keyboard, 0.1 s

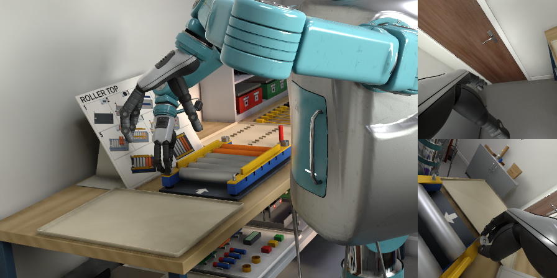R -153 553 1796, 0 100 1, -26 1 -97, 15, tips 13 31 124, 22 63 125, 4 60 124. L -99 287 1149, 0 100 0, 98 0 19, 96, tips 15 12 123, 21 -106 124, 4 -106 125. Base. Camera 623, -2 26 97, 100 8 0

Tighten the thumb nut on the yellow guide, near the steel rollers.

R> w1 e11 x15 thumb 0 -2 1 index 0 1 1
